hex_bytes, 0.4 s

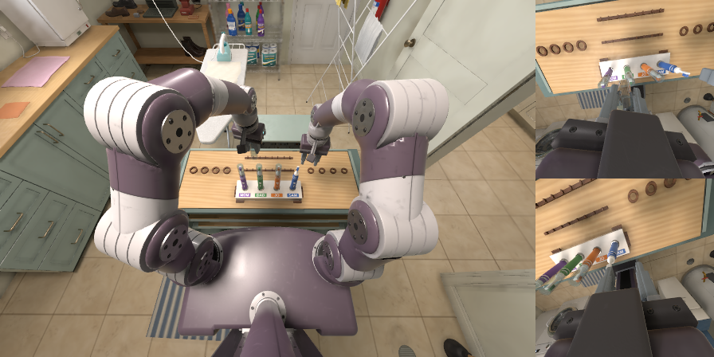R 163 576 409, 1 100 1, 99 -1 -15, 39. L -54 510 420, 6 99 12, 95 -2 -31, 25. Base. Head 0 60. Camera 858, 0 87 50, 100 0 0

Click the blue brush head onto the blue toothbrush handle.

79B65B8777FC80B84A96677C6338B882A7F9744C97800800800800800
